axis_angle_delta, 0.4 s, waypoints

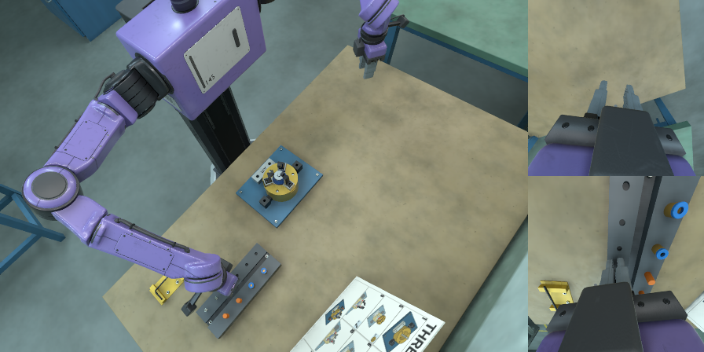R 481 -431 30, 0 0 -100, 97 25 0, 7. L 401 309 132, 0 1 -100, -80 60 0, 32. Base. Camera 715 -342 898, -38 22 -90, 74 66 -15

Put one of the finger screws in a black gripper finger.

right position: 0.0 0.0 0.9; gripper: 0.0
left position: 0.0 0.0 0.0
base: 0.0 0.0 0.0
